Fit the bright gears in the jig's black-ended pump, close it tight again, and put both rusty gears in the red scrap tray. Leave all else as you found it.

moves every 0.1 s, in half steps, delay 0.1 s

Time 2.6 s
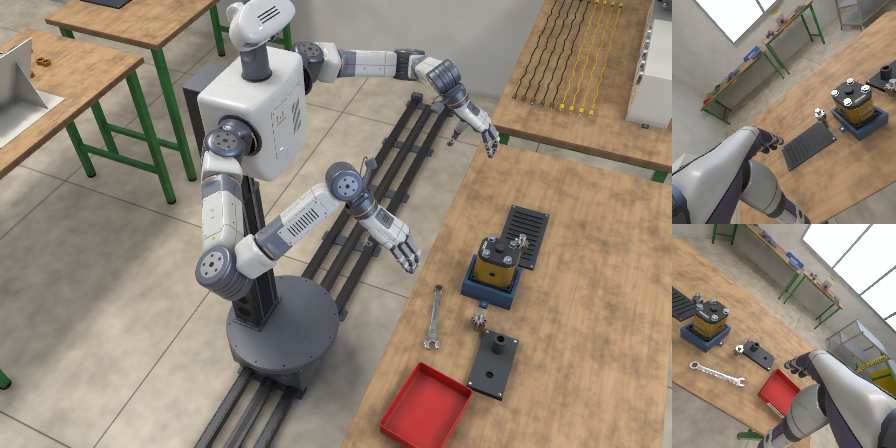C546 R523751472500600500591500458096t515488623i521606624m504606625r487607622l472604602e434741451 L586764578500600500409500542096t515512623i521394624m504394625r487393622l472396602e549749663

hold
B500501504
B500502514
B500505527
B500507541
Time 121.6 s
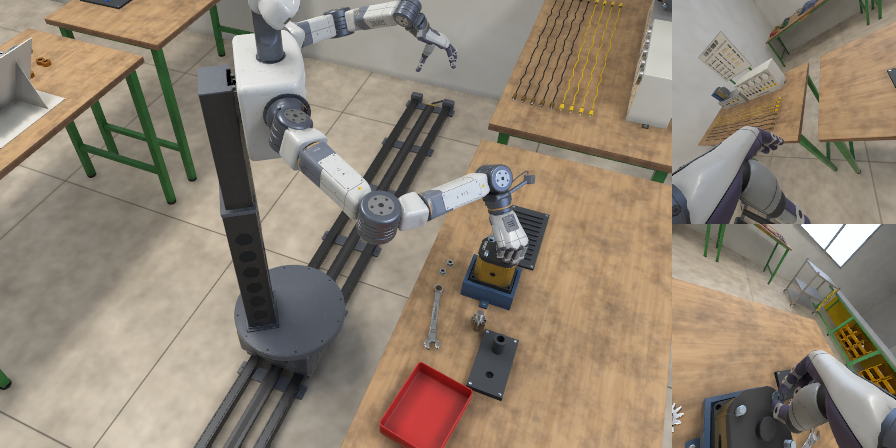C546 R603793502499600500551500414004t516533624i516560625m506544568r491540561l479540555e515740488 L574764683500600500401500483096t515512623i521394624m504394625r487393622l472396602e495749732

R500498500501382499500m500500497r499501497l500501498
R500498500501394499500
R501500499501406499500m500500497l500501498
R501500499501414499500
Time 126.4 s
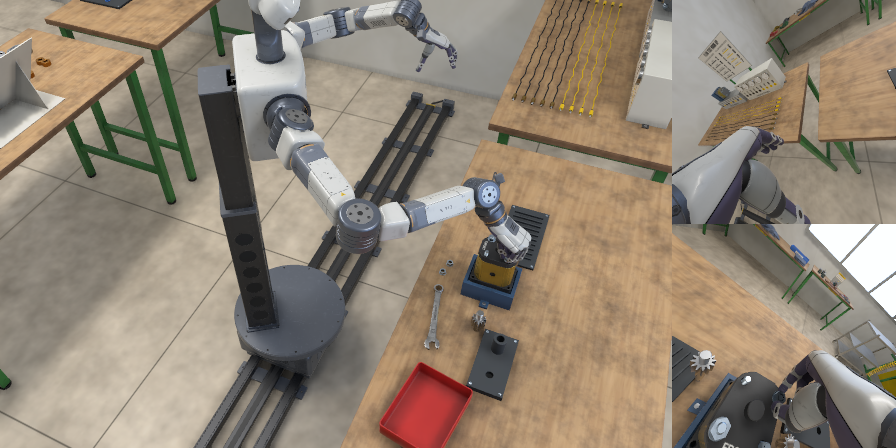C546 R603792502499600499592501462004t516533624i516560625m506544566r490541557l479541552e504738480 L574764683500600500401500483096t515512623i521394624m504394625r487393622l472396602e495749732

R501500499501414499500
R500500497503416500500e500496500
R500500497503418500500t500513496m500501500r500501499
R501500499501418499500
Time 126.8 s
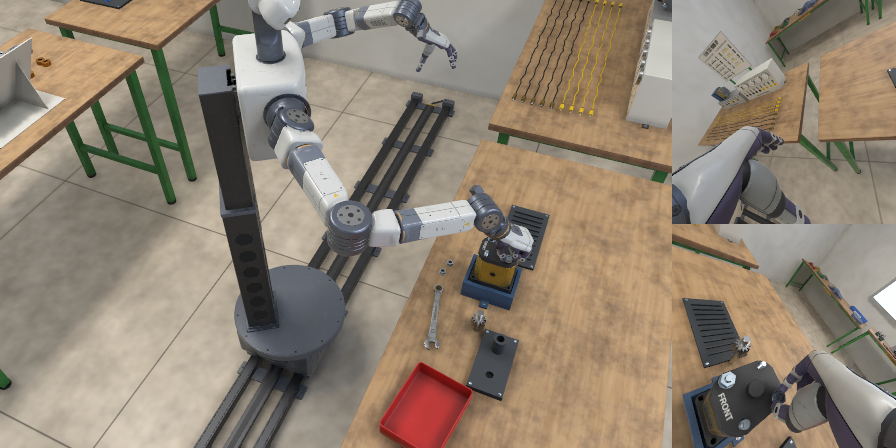C546 R603792502500600499599501515004t516533624i516560625m506544563r490542557l478542551e500737478 L574764683500600500401500483096t515512623i521394624m504394625r487393622l472396602e495749732

R501500499501412499500
R501500499501404501500
R501500499501404501500
R501500499501410501500
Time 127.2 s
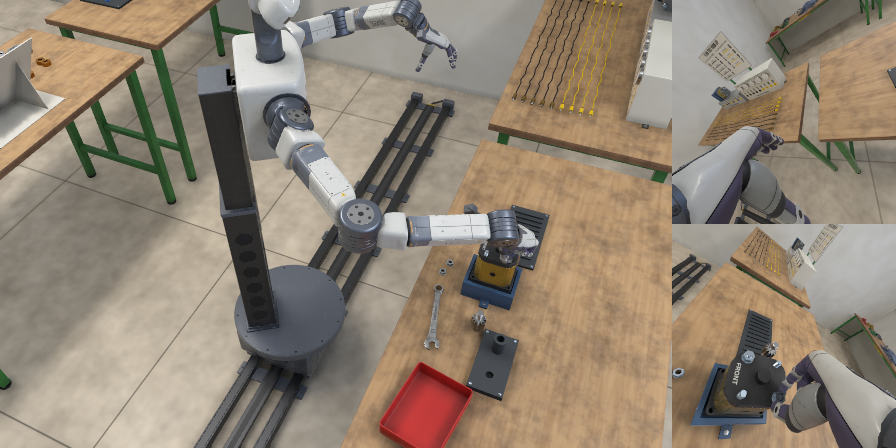C546 R603792502500600499568500573004t516533624i516560625m506545563r490543556l478542551e508740483 L574763683500600500401500483096t515512623i521394624m504394625r487393622l472396602e495749732

R501500499501416501500
R501500499500428503500t498512496i503485495
R500500500500454503500
hold
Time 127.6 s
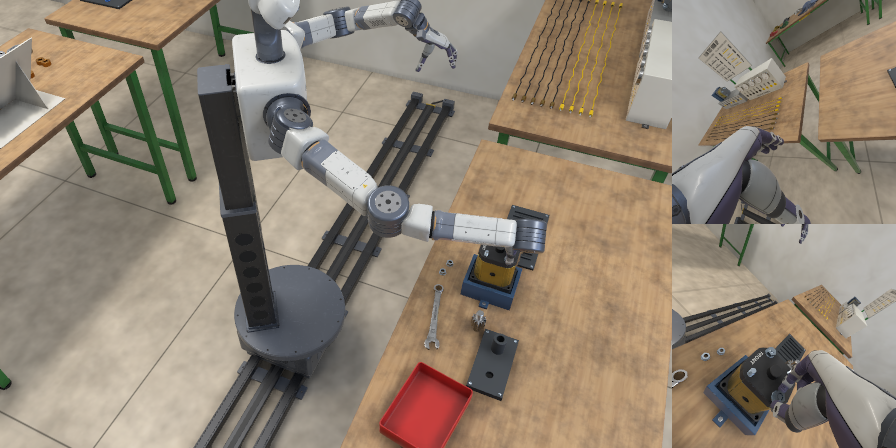C546 R603792502501600500518500598004t517533624i516560625m506545563r490543556l478542551e525742497 L574764683500600500401500483096t515512623i521394624m504394625r487393622l472396602e495749732

hold
hold
R501500499501510501500i501487496
R501500499501522501500t499505498i500494498
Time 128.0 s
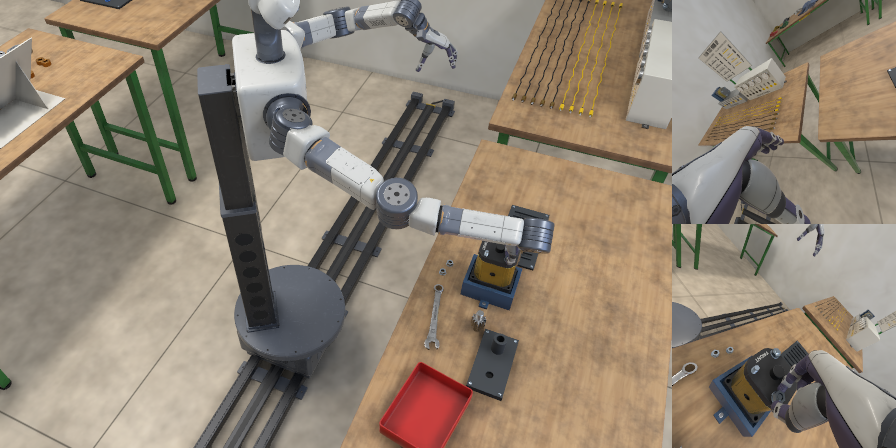C546 R603792502501600500510500600004t516533624i517560626m506545563r490543556l478542551e528741501 L574763683500600500401500483096t515512623i521394624m504394625r487393622l472396602e495749732

R501500499500548500500t500499500i500501500e440502438
R500500497500574500500t500497500i500503500
R499500499501594501500t501496500i500504500
R497500500501602501500
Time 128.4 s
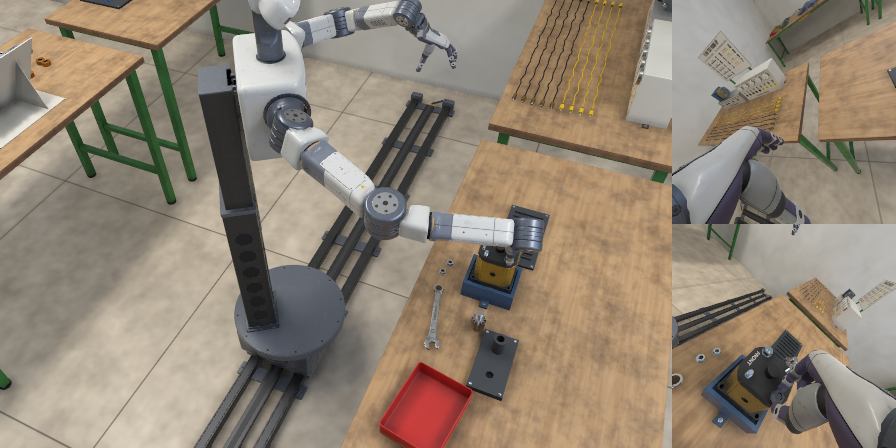C546 R604792502501600499530501595007t515532624i516562626m506545563r490543556l478542551e518741491 L574764683500600500401500483096t515512623i521394624m504394625r487393622l472396602e495749732

R499498501501600499500t500499500
R499498501501594499500
R500500503501588499500i500501500m500499504r500498503l501498502
R500500503501582499500t499499500i499501500m500500506r500498506l500498505
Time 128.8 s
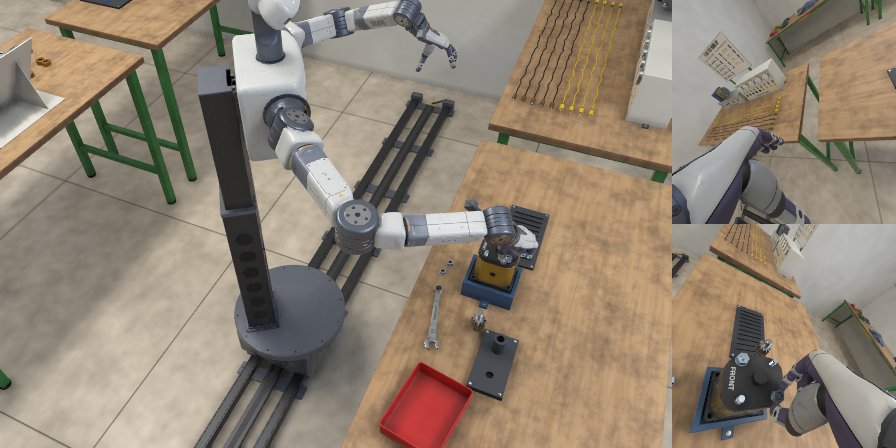C546 R603792501499600499587501550011t516529624i516565626m506545563r490543556l478542551e503738480 L574763683500600500401500483096t515512623i521394624m504394625r487393622l472396602e495749732

R501500501501582499500m500499504r500498506l500498505
R500500500501582499500m500498505r500500503
R500500500500586500500m500498504r500500502l501500502
R500500500500600500500m500500505r500500502l501500502
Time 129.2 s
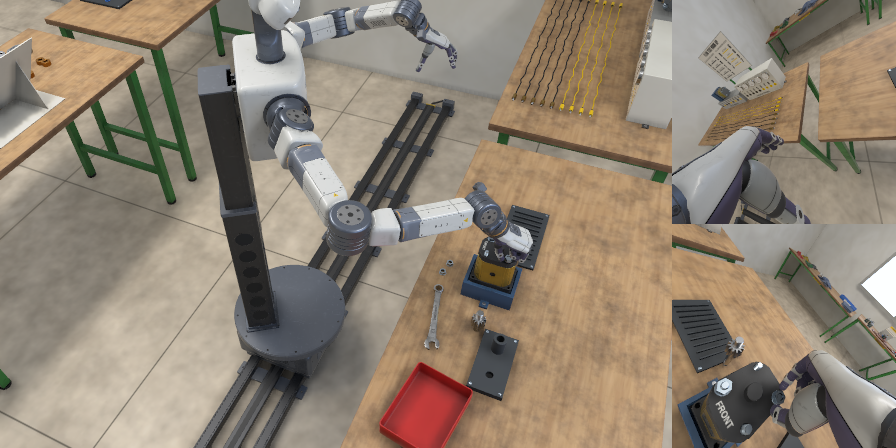C546 R603792502500600500600500503012t515528624i516566626m506544568r490540562l478539556e500737478 L574764683500600500401500483096t515512623i521394624m504394625r487393622l472396602e495749732

R503500500500616500500m500500502r500500502
R503500500500624500500m500501502r500500502l500500502
R501500501499628501500r500500502e588524563
R500500500499630501500
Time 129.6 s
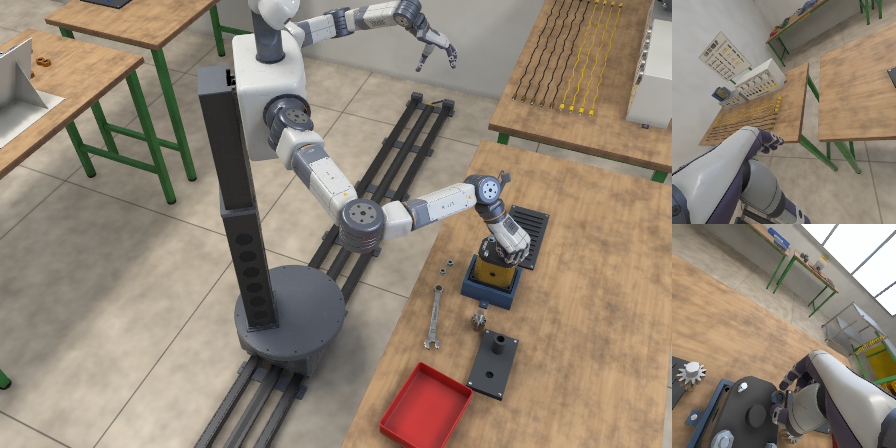C546 R603792502500600501572500430012t515528624i516566626m506543573r490540565l479539558e509740484 L574763683500600500401500483096t515512623i521394624m504394625r487393622l472396602e495749732

R500500503497626503500t500504501i500494500e594514585
R500500503498606504500
R498500504500582503500t500504500i500494500
R497502503500552503500i500497499
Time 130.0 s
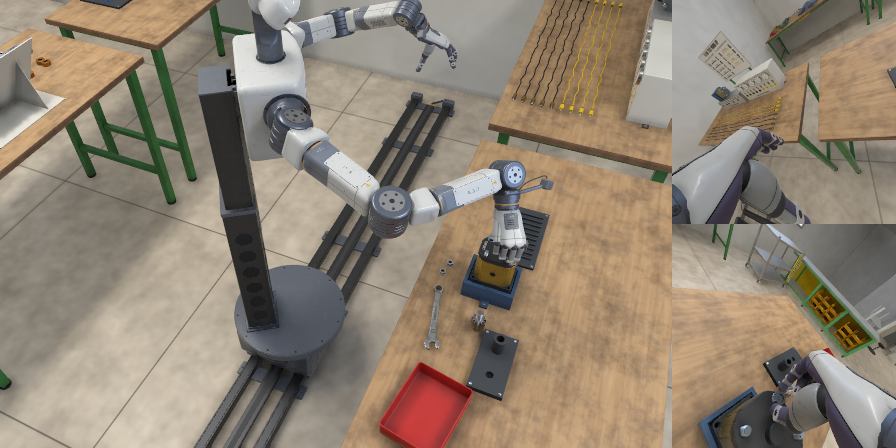C546 R603792502501600500497500400007t515530625i516562626m506544574r490540566l479539559e526744498 L574764683500600500401500483096t515512623i521394624m504394625r487393622l472396602e495749732

R497502500500530503500t501506498i501492498m500500499r500500499
Rt501511496i502487495m500500497r500500497l501500497
R499500501500494500500t501514496i502486495
R499500501500466500500m500500497r500500497
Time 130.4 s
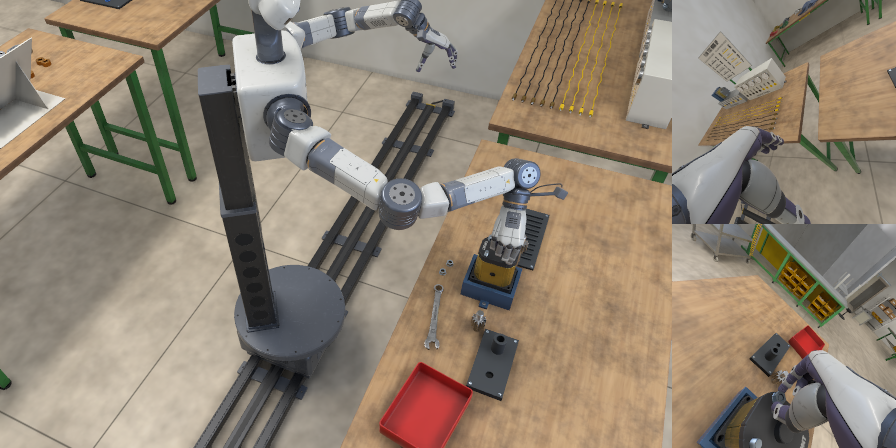C546 R603792502500600500472500404005t515532624i516560626m506544573r490540565l479539558e530744504 L574764683500600500401500483096t515512623i521394624m504394625r487393622l472396602e495749732

R500498500500436500500m500500497r500500497l501500498
R500498500500406500500t501513496m500500497l501500498e439484431
R499500499500386500500m500500497r500500497l500500498
R499500499501376499500m500500497l500500498
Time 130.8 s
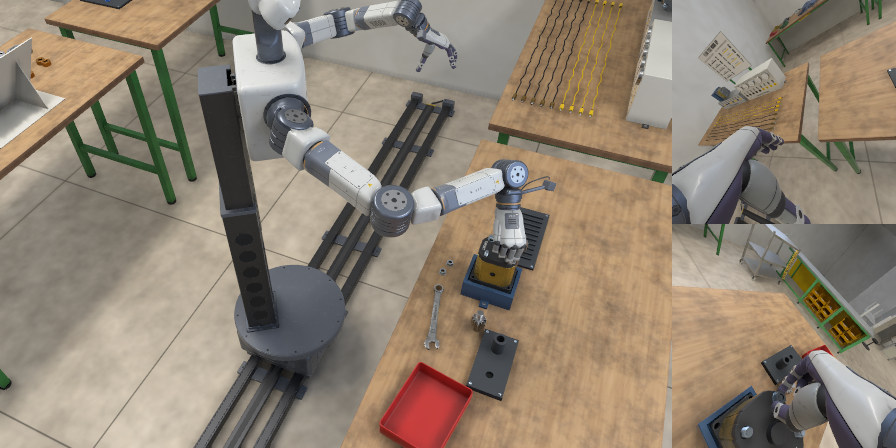C546 R603792502500600500510500401004t515533624i516560625m506544569r490540561l480539555e523743496 L574764683500600500401500483096t515512623i521394624m504394625r487393622l472396602e495749732

R499500499503374500500m500500497r500501497l500500498
R500500500501376501500
R500500500500382500500m500500497l500501499
R500500500501394499500r500501498l500501499e447476469
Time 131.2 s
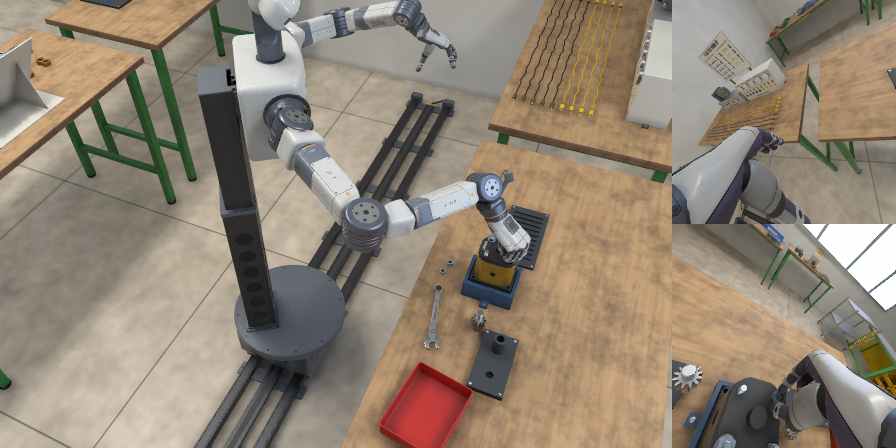C546 R603792502499600500581501442004t516533624i516560625m507544566r490541558l479539553e507739482 L574763683500600500401500483096t515512623i521394624m504394625r487393622l472396602e495749732

R500500497503406497500
R500498497501414499500
R500500497501416499500t499512496m500501499r499502499l500501499
R501500499503416500500
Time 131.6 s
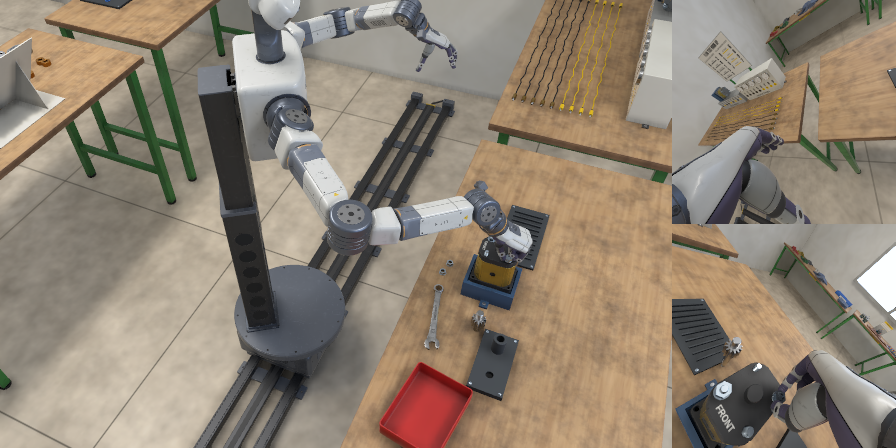C546 R603792502500600499600501505004t516533624i516560625m507544563r490541556l479540552e500736478 L574764683500600500401500483096t515512623i521394624m504394625r487393622l472396602e495749732

R501500499503416500500
R501500499501412501500
R501500499500406500500
R501500499501402501500
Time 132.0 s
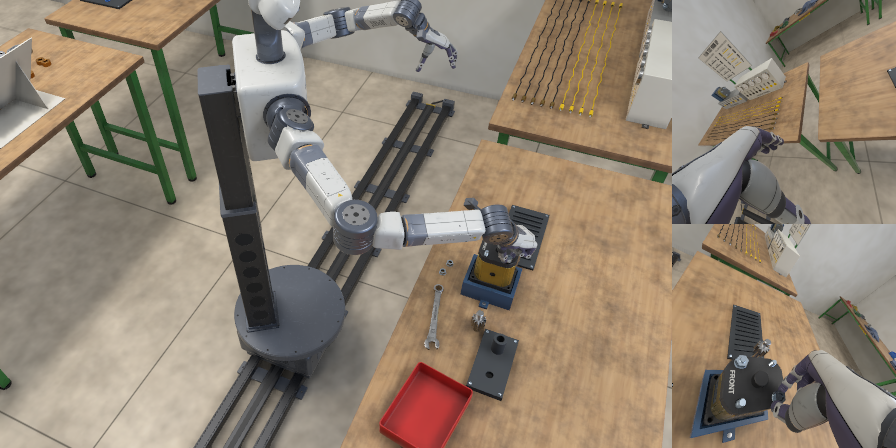C546 R603792502500600499585500553004t516533624i516560625m507545563r490543556l478541551e505739481 L574764683500600500401500483096t515512623i521394624m504394625r487393622l472396602e495749732

R501500499503408500500
R501500499501416501500
R501500499501428501500t499509498i502490497
R501500499500462503500t499502499i500497499
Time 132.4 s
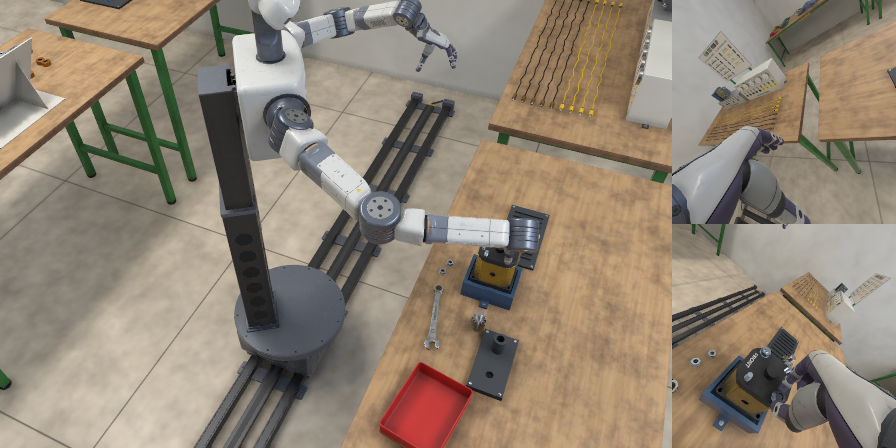C546 R603792502501600500537500593004t517533624i516560625m507545562r490543556l478541551e520742492 L574764683500600500401500483096t515512623i521394624m504394625r487393622l472396602e495749732

R500502500500502503500t499498500i500501500
R500502497499546501500t499497500i499503500e444502445
R497502497500576500500t499496500i499504500
R496500498500594500500i500503500
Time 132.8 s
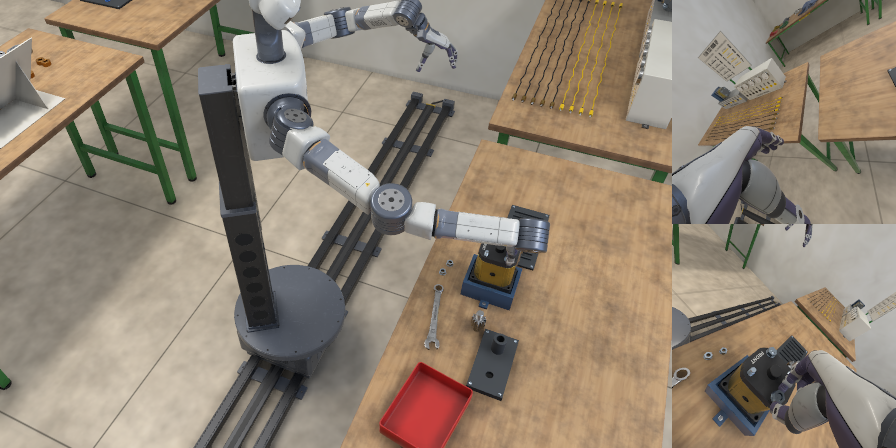C546 R604792502500600499525501597008t517531624i515562626m507545562r490543556l478541551e523742495 L574764683500600500401500483096t515512623i521394624m504394625r487393622l472396602e495749732

R499498501501602499500t500499500
R500498503501600499500
R500500503501592499500i500501500m500500501r500499501l500500501
R500500503501586499500t499500500m500499505r500498504l500499503
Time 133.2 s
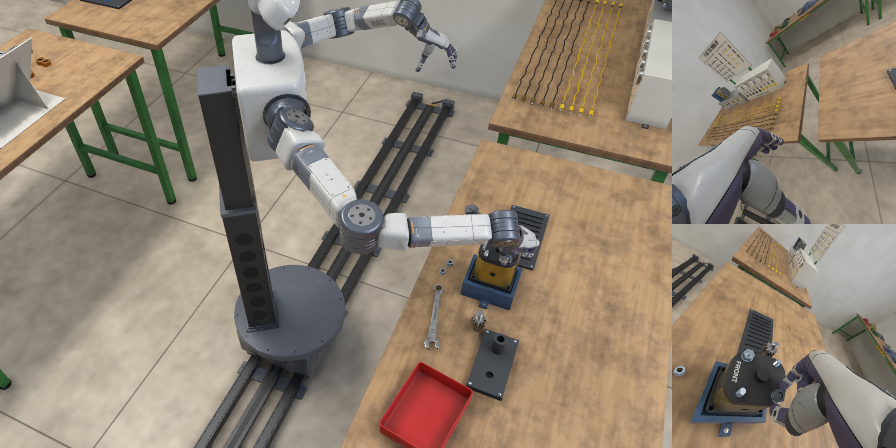C546 R603792501499600499579501561012t516528624i515565626m507545562r490543556l478541551e505740481 L574763683500600500401500483096t515512623i521394624m504394625r487393622l472396602e495749732

R500500500501584499500t499499500m500499504
R500498500501584499500m500499507r500499506l501499505
R500498500501582499500m500500504r500499505
R501500501500588500500m499501504r500500504l500500503
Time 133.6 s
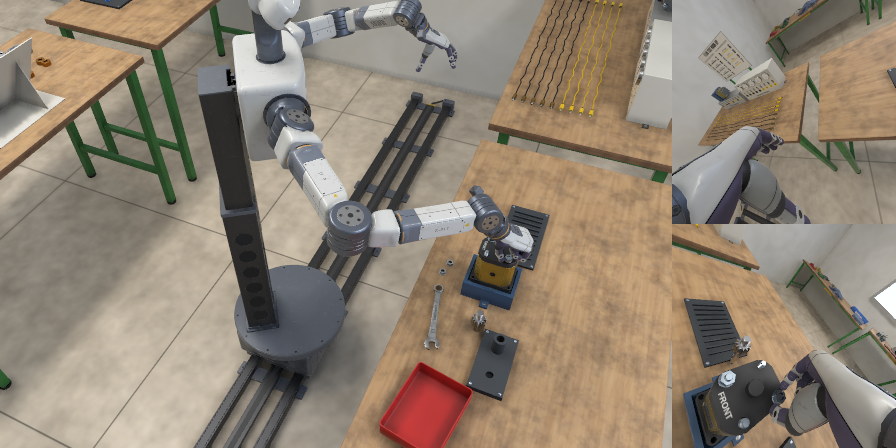C546 R603792502499600500600501508012t516528624i515566626m507544568r490541560l478540555e500737478 L574764683500600500401500483096t515512623i521394624m504394625r487393622l472396602e495749732

R501502501500602500500m499500502r500500502l500500502
R503500500500616500500m500500502r500500502
R503500500500624500500m500500502l501500501
R501500501499628501500m500500502l501500501e589522565
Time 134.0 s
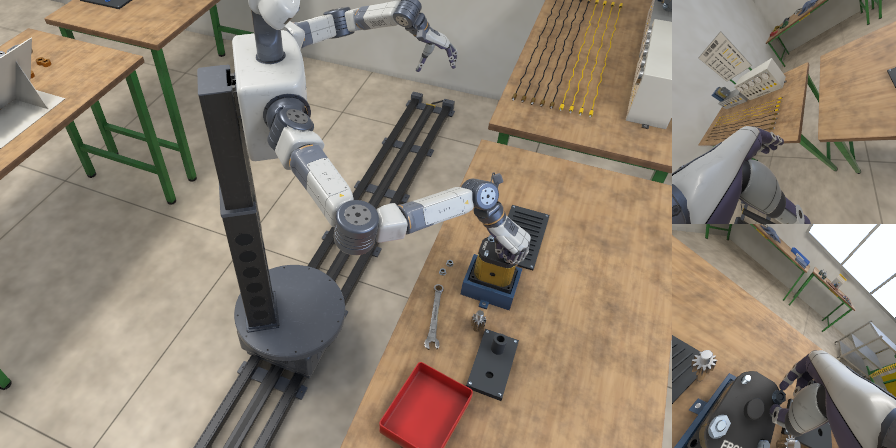C546 R603792502500600501589500454012t515528624i515566626m506544571r490541564l478540558e505740481 L574764683500600500401500483096t515512623i521394624m504394625r487393622l472396602e495749732

R500502500499630501500m500500502r500500501
R499500501497622503500t499504500i500494500
R499500501500604503500e575510575
R498500504500578503500t500504500i501494500
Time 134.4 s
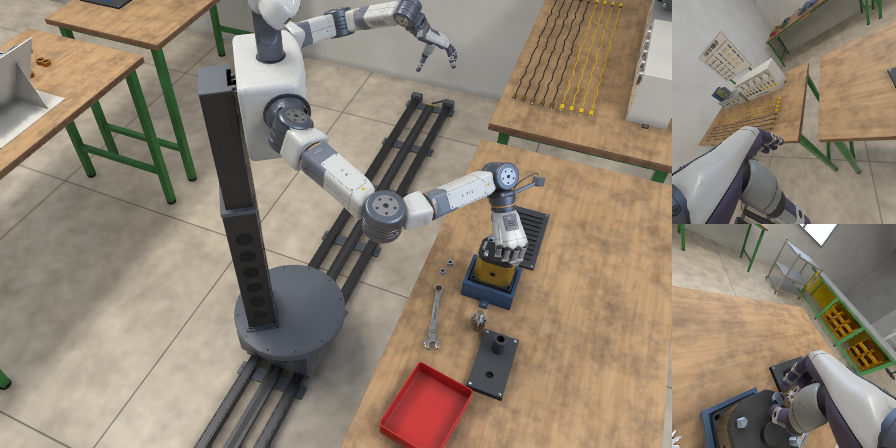C546 R603792501501600500513500401011t515528624i515565626m506544574r490540566l479540559e522744495 L574764683500600500401500483096t515512623i521394624m504394625r487393622l472396602e495749732

R499500501500550503500t500504500i500498499
R497502503500530503500t501502499i501495498
Rt501507498i501490497m500500498r500500498l500500499
R499500501t501512496i502486496m500500497r500500497l500500497
